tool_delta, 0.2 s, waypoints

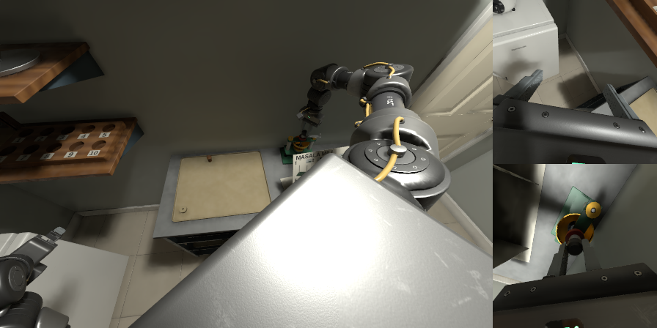R 309 597 652, 0 100 0, -72 0 70, 27. L -546 475 68, -61 69 38, 54 0 84, 110. Base. Head -41 54. Camera 812, 0 81 59, 100 0 0

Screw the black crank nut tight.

R499499501501501500510 L500502500500500500500 B500500500
